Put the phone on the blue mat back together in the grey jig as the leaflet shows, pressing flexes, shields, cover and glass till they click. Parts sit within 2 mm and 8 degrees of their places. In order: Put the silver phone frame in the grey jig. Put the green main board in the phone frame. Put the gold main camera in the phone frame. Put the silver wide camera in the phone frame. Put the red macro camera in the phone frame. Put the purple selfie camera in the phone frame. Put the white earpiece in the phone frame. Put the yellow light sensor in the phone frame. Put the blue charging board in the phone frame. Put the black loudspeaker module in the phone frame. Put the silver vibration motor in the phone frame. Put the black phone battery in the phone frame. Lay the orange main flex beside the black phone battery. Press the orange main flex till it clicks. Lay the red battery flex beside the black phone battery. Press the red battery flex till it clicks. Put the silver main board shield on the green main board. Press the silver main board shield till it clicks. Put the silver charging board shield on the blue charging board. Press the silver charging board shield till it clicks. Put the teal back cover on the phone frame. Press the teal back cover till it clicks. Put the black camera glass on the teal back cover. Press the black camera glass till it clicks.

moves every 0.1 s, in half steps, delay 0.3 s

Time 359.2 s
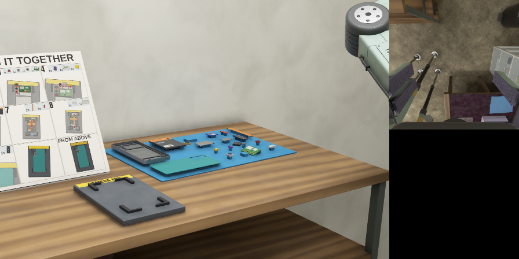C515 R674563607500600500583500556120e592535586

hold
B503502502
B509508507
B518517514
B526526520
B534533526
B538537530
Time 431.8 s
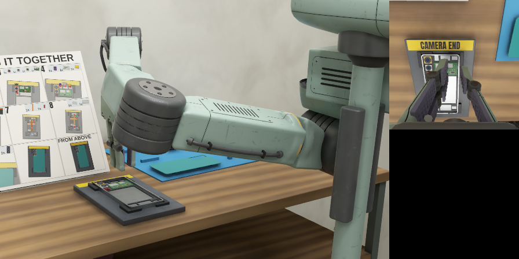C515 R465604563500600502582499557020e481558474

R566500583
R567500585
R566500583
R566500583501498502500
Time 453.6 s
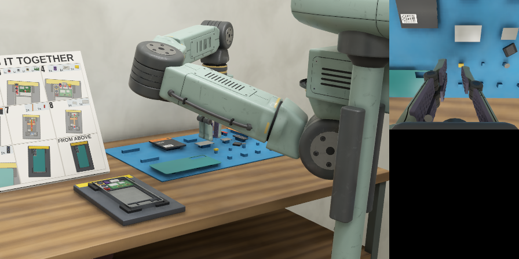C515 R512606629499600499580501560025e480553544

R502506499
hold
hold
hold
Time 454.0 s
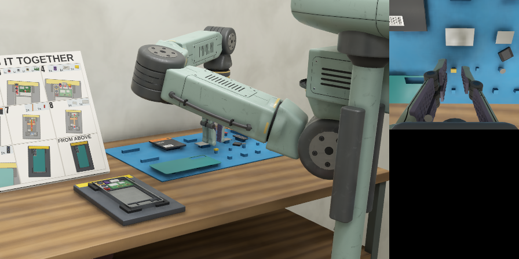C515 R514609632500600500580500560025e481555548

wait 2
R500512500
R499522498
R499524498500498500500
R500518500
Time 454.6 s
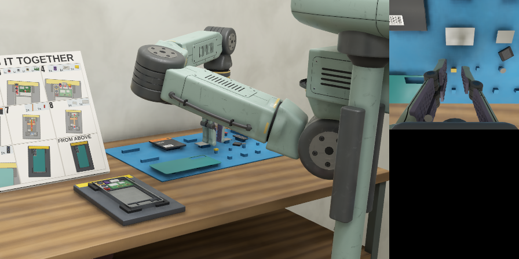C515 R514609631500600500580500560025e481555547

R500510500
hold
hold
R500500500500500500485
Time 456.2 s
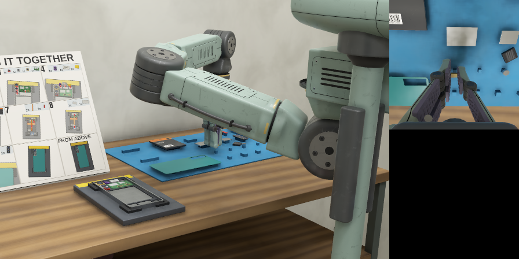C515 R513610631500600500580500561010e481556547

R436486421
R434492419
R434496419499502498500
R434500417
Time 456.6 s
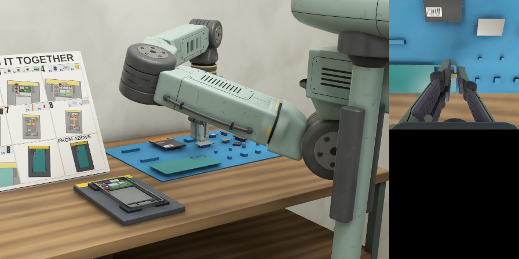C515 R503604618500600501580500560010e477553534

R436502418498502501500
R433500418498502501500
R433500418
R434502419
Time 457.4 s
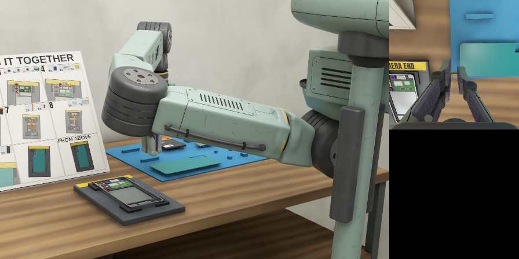C515 R475603583500600501581499558010e474558496

R463518453
R472522464
R483522480
R494520492
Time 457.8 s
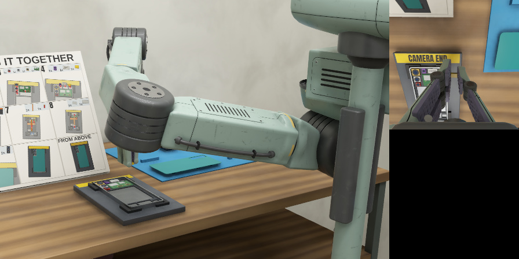C515 R464605569500600500582500558010e478560482

R499512498
R500504500
hold
hold
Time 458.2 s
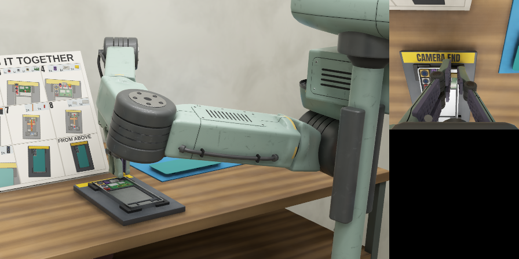C515 R461610565500600500582500558010e479563478

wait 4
R500502500499502498500
hold
R500504500
hold
R500502500
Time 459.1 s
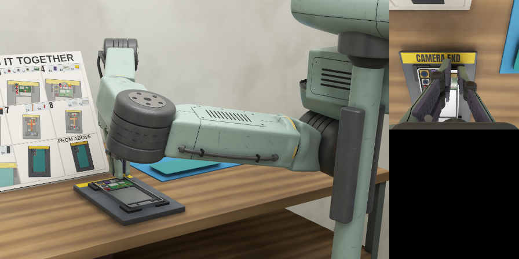C515 R461610565500600499582500557010e479563478

hold
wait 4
R500500500500500500506
hold
hold
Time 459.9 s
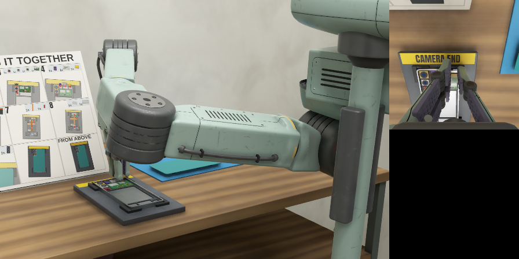C515 R461611565500600499582500557010e479564478

hold
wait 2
R501486502
R504472507
R515468530
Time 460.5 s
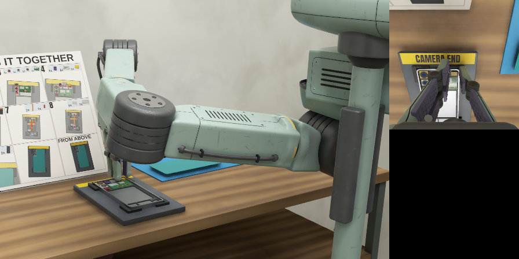C515 R461611565500600499582500557016e479564478

R528472558500500500525
R539480583
R543488594500498500500
R549494600
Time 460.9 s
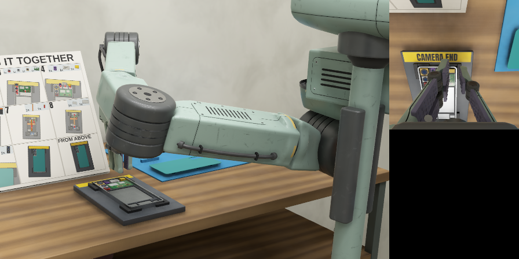C515 R462606567500600499582500557016e478561480

R549496600
R549498598
R550500599
R549500600501498502500
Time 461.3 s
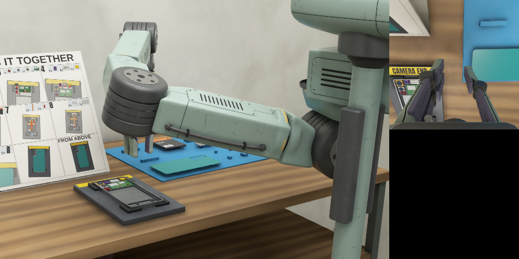C515 R471603587501600499582500558038e474557498

R549500600
R549500598
R549500600
R549500600503498500500
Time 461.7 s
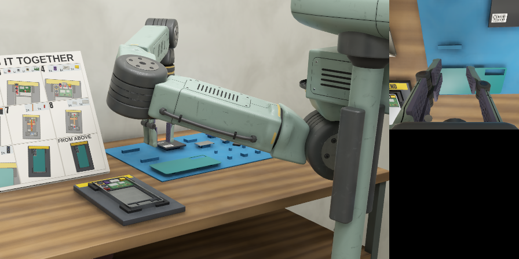C515 R481603608500600499581500558041e474555519

R549500600
R547500599
R549502600
R549504600
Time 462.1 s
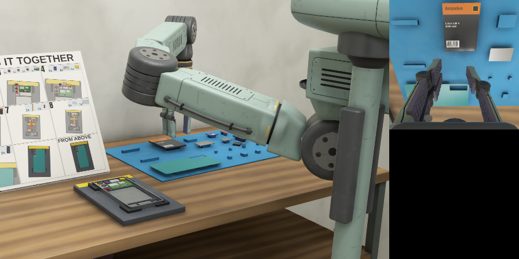C515 R492603629500600499581500559041e479555541

R545506596
R541508588503498500500
R536512577
R530516563
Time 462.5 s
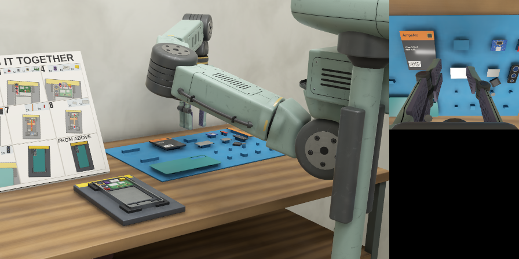C515 R502603650500600499581500559041e489555562

R523520549
R510524528
R504522515
R500512503
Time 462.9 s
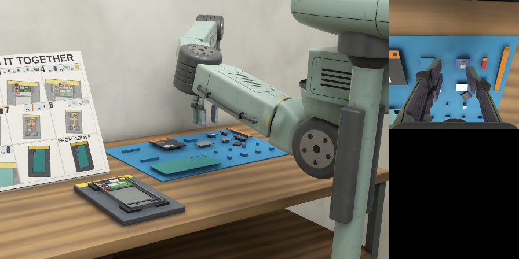C515 R510605666501600499580500560041e502558578

R500504500
hold
hold
hold
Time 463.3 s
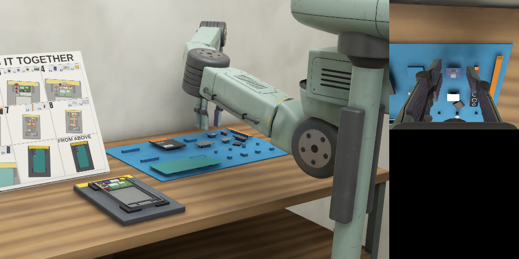C515 R511610670500600500580500560041e505560581

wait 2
R500510497
R500520497500498500500
R500524497
R499518498
R499510498
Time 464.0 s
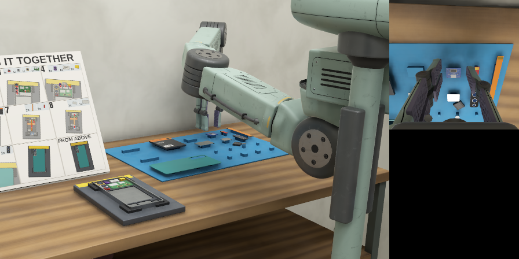C515 R511610670500600500580500560041e505560580

hold
hold
R500500500500500500485
hold
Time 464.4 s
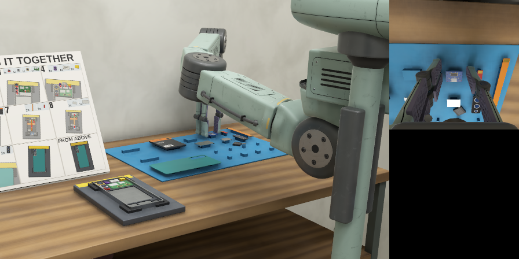C515 R511614670500600500579500561041e503562580

hold
hold
hold
R500500500500500500496
hold
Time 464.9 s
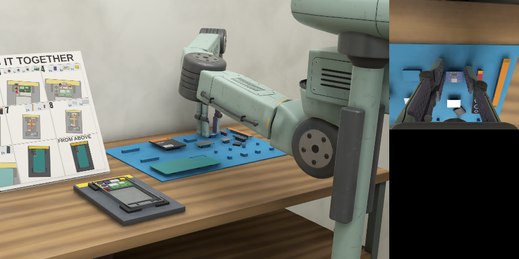C515 R511614670500600500579500561030e503562580

hold
R500486500
R499470496
R492456472
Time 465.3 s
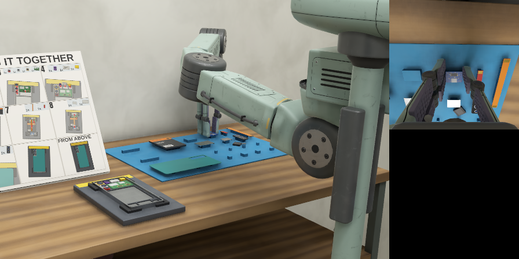C515 R511614670500600500579500561028e503562580

R485456445
R478464419
R474478401499502498500
R470488394
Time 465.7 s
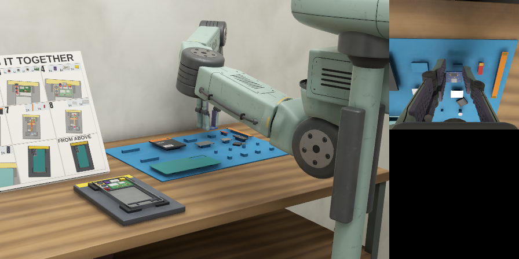C515 R510608666500600501579500561028e502559578

R471494391
R471496391
R472500390
R471500391497502500500
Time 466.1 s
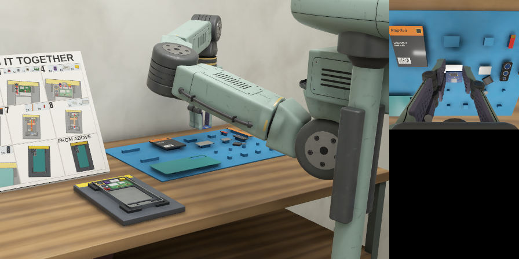C515 R505603645500600501580499560028e488555560

R469500390
R469500390
R472502390
R472502393
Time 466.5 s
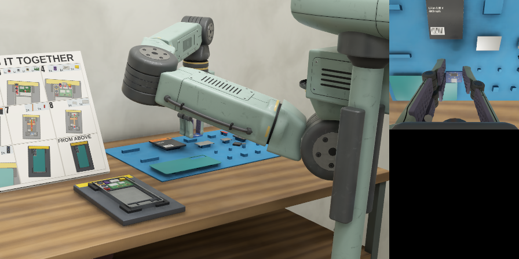C515 R499603622499600501580500559028e478554538

R469500390
R469500390499502498500e504506387
R470500387
R471500388
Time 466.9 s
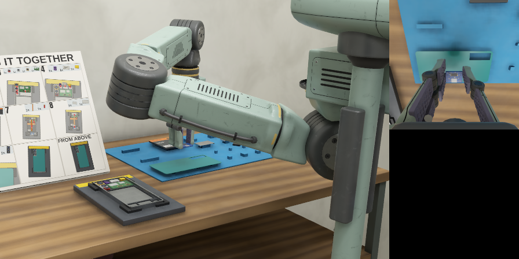C515 R493603600499600501581500559028e474555515

R472500390e526512389
R469500390e544486384
R471502391497502500500e550486389
R472504393e551506399
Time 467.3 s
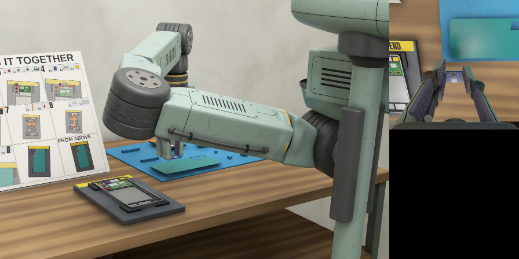C515 R487603576500600501581500559028e476557490

R470506394
R472510403
R477514414
R483520433
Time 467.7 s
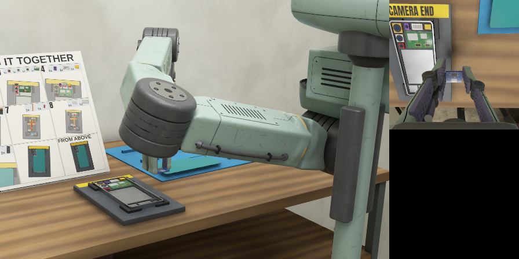C515 R481603553500600500582500558028e486557467

R486526449
R491528471500502500500
R495524488
R499514498
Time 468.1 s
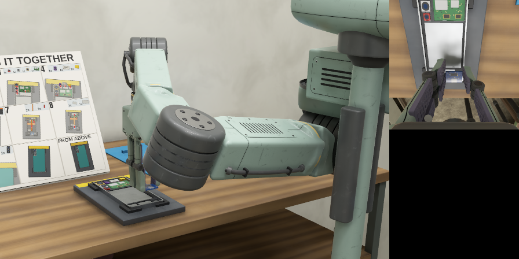C515 R476607537500600500582500558028e496563451

hold
hold
hold
hold
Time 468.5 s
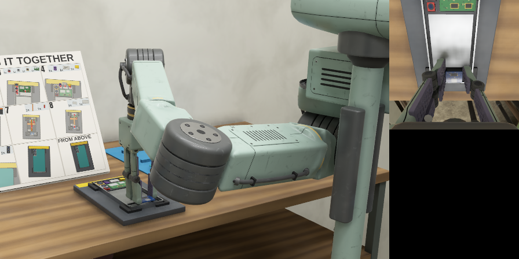C515 R476611534500600500582500557028e498567448

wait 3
R500502500
hold
R500504500497500500500
hold
R500502500
R500502500
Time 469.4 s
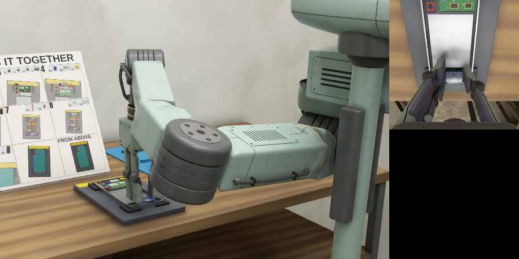C515 R476611534500600500582500557028e498567448

hold
hold
hold
hold
